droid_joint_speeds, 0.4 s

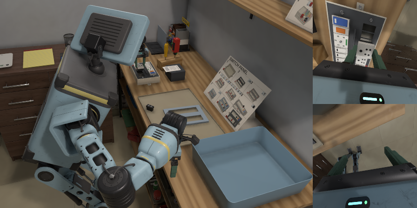R joints 132 72 -92 124 -79 97 -127, 401 -335 193, 0 0 -100, 0 -100 0, 110. L joints 89 97 -67 89 93 -84 -88, 362 657 104, 0 1 -100, -99 -17 0, 44. Torso joints 395. Base. Camera 216 -1066 1027, 13 80 -59, 99 -13 4

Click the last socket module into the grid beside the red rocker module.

[0.00, 0.00, 0.00, 0.00, 0.00, 0.00, 0.00, 0.00, -0.05, -0.01, -0.05, -0.02, 0.01, 0.10, -0.03, 0.69, 0.000, 0.000, 0.000, 0.000]
